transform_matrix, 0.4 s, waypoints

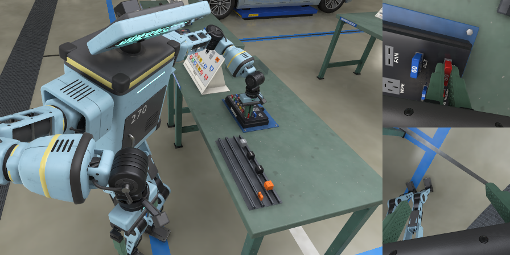R 372 -426 332, 0 0 -100, 0 -100 0, 110. L 364 516 72, 0 0 -100, -71 -70 0, 8. Base. Camera 633 -694 952, -34 69 -64, 88 47 4
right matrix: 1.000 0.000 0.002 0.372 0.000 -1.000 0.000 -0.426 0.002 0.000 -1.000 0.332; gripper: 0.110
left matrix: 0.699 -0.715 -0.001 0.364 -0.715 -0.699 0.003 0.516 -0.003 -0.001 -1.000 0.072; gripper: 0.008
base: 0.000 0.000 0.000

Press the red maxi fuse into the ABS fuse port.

right matrix: 1.000 0.000 0.002 0.372 0.000 -1.000 -0.001 -0.425 0.002 0.001 -1.000 0.332
left matrix: 0.698 -0.716 -0.001 0.364 -0.716 -0.698 0.002 0.516 -0.002 0.000 -1.000 0.056; gripper: 0.000
